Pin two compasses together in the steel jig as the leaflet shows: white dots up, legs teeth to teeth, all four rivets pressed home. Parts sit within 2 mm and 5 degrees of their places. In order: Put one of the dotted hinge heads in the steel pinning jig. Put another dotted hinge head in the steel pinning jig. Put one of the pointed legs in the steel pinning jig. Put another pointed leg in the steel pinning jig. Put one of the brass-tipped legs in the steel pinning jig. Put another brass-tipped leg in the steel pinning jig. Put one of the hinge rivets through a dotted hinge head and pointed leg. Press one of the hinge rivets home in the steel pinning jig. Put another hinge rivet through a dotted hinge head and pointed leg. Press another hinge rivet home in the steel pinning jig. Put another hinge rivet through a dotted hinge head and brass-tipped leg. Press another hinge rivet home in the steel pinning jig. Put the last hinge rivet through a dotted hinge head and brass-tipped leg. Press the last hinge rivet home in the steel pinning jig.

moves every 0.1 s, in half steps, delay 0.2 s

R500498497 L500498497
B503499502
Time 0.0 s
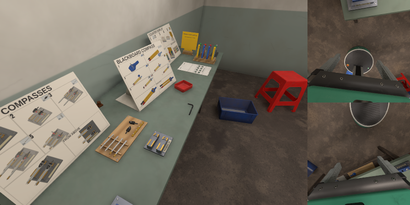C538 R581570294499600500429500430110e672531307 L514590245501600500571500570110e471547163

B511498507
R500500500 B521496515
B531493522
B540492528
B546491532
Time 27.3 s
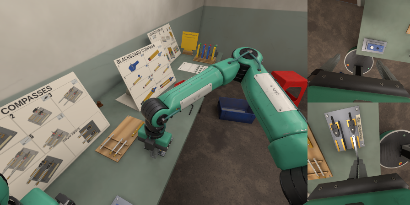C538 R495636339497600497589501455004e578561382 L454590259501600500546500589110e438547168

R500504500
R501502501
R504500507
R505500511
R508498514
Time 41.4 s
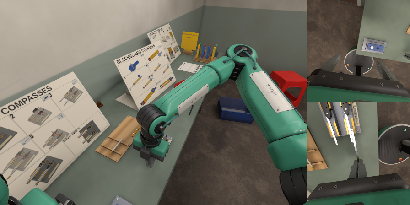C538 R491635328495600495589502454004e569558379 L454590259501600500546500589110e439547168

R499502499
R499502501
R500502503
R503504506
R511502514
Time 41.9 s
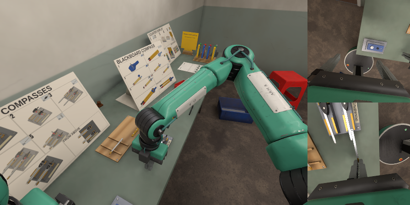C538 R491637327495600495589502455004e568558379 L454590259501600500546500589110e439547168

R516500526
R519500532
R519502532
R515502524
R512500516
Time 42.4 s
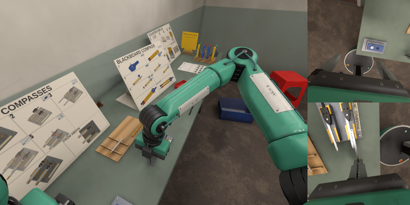C538 R493638333495600495589502454004e574560381 L454590259501600500546500589110e439547168

R508500509
R506498506
R503498503
hold
hold
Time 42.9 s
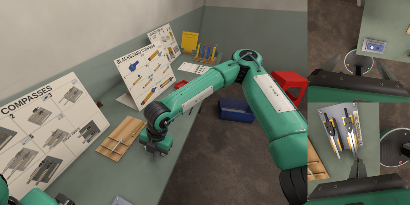C538 R496638337495600495589502455004e579563382 L454590259501600500546500589110e439547168

R500498497500500500510
R500498497500500500506
hold
hold
hold
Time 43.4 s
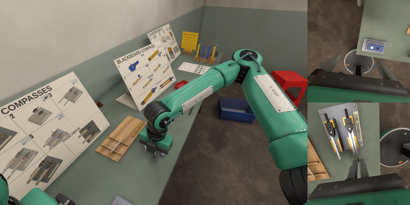C538 R496638337495600495589502454009e579563382 L454590259501600500546500589110e439547168

R497498491506500497500
R495500483510500493500
R493500481509500495500
R496500487
R499498493
hold
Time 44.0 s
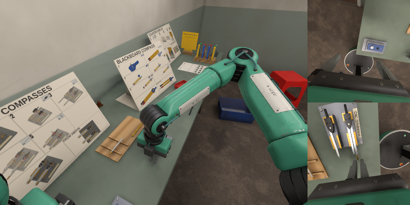C538 R495639335499600500589501455009e573560381 L454590259501600500546500589110e439547168

hold
R501498499500500500491
hold
hold
hold
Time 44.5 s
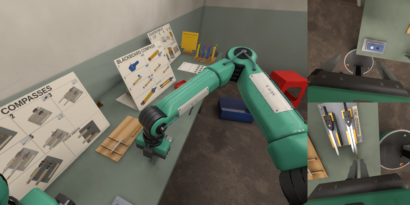C538 R494639334499600500589501455008e573560381 L454590259501600500546500589110e439547168

hold
R503498503
R505498509
R508498512e508496500
R507498510e504496499
R505498509
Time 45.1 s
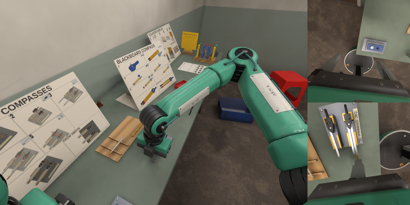C538 R495639336499600500589501455000e574560381 L454590259501600500546500589110e439547168

R506498506
R504498504
hold
hold
R501498499
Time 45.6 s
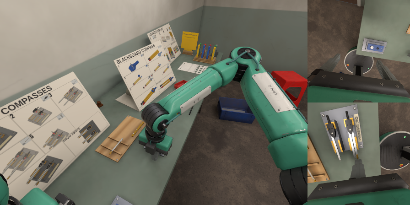C538 R496639338499600500589501455000e576560381 L454590259501600500546500589110e438547168

hold
hold
R500496494
R497494491
R494484494
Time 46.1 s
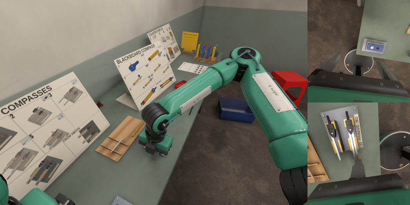C538 R496639338499600500589501455000e576560381 L454590259501600500546500589110e438547168

R489474500500500500512
R457476505
R426484509
R405492513
R399496513e416492475
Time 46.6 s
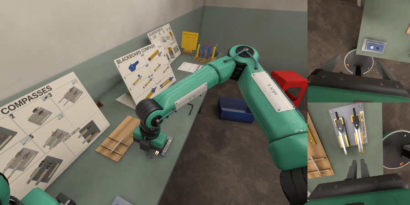C538 R489634338499600500589501455012e573558380 L454590259501600500546500589110e438547168

R398498514
R401500514
R403506515
R412510512
R439516508
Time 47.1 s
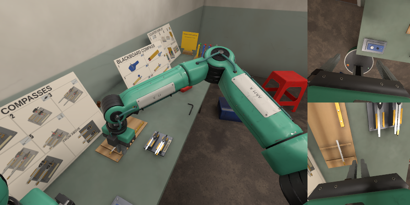C538 R461634343499600499589500455012e550557374 L454590259501600500546500589110e439547168

R469518505
R490512501
hold
hold
hold
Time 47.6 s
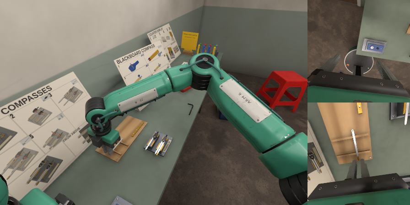C538 R450638344499600500589501455012e538561369 L454590259501600500546500589110e439547168

R500506500
R500514500
R501514499
R501510499
hold
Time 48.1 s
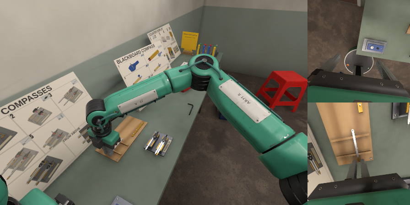C538 R450640344499600500589501455012e538562369 L454590259501600500546500589110e439547168

R501502499
R503500497501500499488
hold
hold
hold
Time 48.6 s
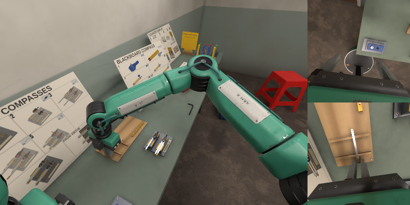C538 R450641344499600500589501455004e537563369 L454590259501600500546500589110e439547168

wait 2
R503484500
R509472497
R537466487499500501500e528478509
R566468476496500501500
R586476471494500503500
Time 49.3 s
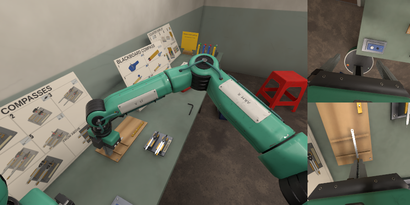C538 R451638344499600500589501455004e541560370 L454590259501600500546500589110e439546168

R594490468496500501500
R591496468496500501500
R584498470496500501500
R564500478e546500514
R540500484497500500500e525498506
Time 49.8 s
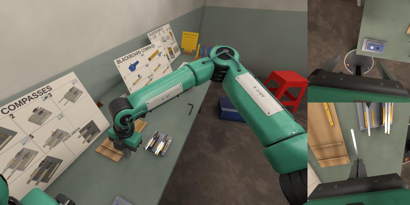C538 R472634337497600497589502455004e557558376 L454590259501600500546500589110e438546168

R519498491
hold
hold
hold
R499504493
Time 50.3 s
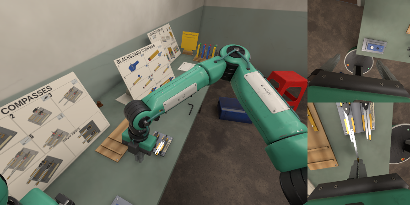C538 R482634333496600495589501455004e564557378 L454590259501600500546500589110e438547168

R497508489
R499508490
R500506494
R499502499
R497500500
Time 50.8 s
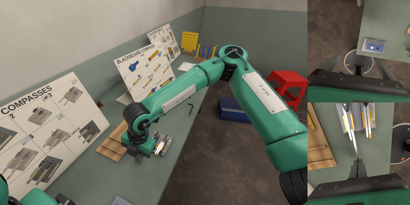C538 R481636332496600495589501455004e563558378 L454590259501600500546500589110e438546168

R499502501
R504504504
R512504516
R518502527
R519500532
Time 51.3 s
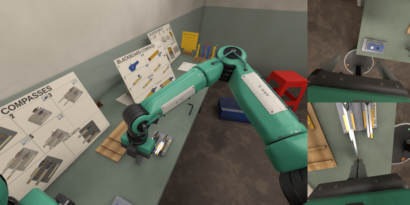C538 R481637332496600495589501455004e563558378 L454590259501600500546500589110e438546168

R519502532
R515502524
R509500516
R507498510
R506498506
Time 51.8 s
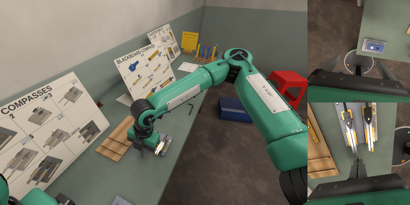C538 R486638341496600495589501455004e571562381 L454590259501600500546500589110e438547168

hold
hold
hold
R501498499500500500510
R501498499500500500506
hold
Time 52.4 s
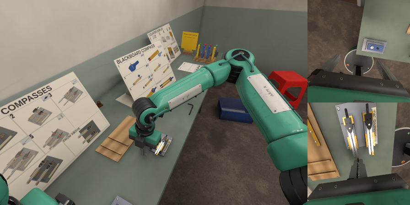C538 R486638342496600495589501455004e572562381 L454590259501600500546500589110e438547168

hold
R497498494504500499500
R495498486510502496500
R495498483510502496500
R495500486506500497500
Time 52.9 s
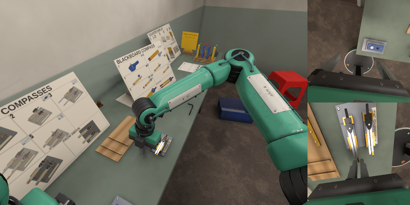C538 R486638342496600496589501455009e571561381 L454590259501600500546500589110e438547168

R496500490
hold
hold
R501498499500500500491
hold
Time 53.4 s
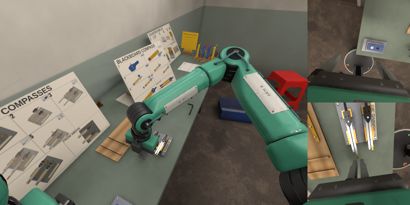C538 R485639339499600501589501454009e566559379 L454590259501600500546500589110e438546168

hold
hold
hold
R504498502
R507498507
R508498512e510498502
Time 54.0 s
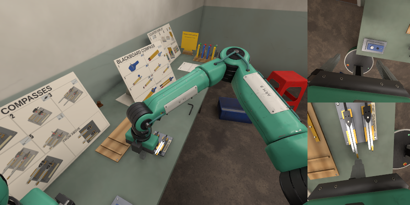C538 R485639339499600501589501454000e566560379 L454590259501600500546500589110e438546168

R508498512
R505498509
R506498506
R504498504
hold
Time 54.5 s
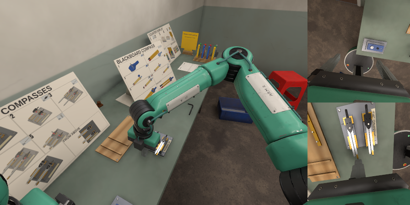C538 R486639342499600500589501454000e569560380 L454590259501600500546500589110e439547168

hold
R501498499
hold
hold
R501498499
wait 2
R500498494
R499494493
R497484494
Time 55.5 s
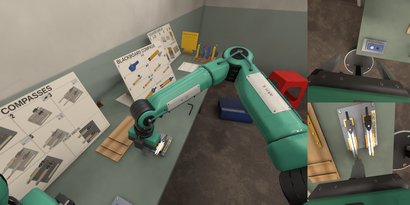C538 R487639343499600501589501454000e569560380 L454590259501600500546500589110e438547168

R496474504500496500511
R484476532500470500500
R469482563500446500500
R460492580500436500500
R460500585500432500500e482514501
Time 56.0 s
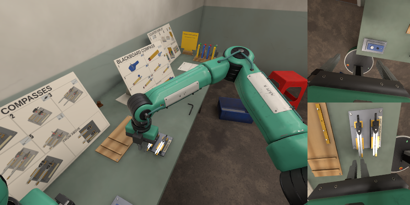C538 R483634347499600500595501469011e569559380 L454590259501600500546500589110e439547168

R461508581500430500500
R466514571501434501500
R476520547501448501500
R488520522501462501500
R497512506501478501500
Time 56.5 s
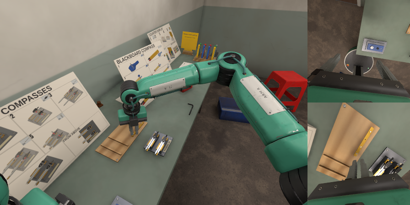C538 R473636369499600499596501529011e565564381 L454590259501600500546500589110e438546168

R501502499
hold
hold
R501506499
R501512499
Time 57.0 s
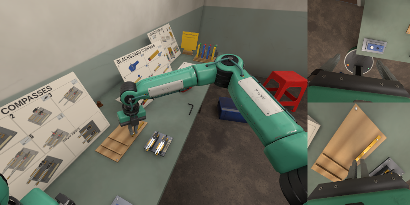C538 R472639371499600500591501542011e564566381 L454590259501600500546500589110e438546168

R501512499
R501506499
R503502497
R502500496
hold
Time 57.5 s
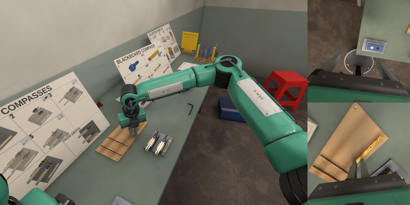C538 R472642371499600500591501542011e564568381 L454590259501600500546500589110e438546168

hold
R501498499500500500489
hold
hold
hold
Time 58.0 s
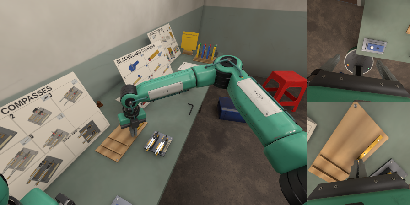C538 R472642371499600500591501542003e564568381 L454590259501600500546500589110e438546168

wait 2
R501492499
R501486499
R501478499
R503474497
R521468491e520486501
R547466483e540484504
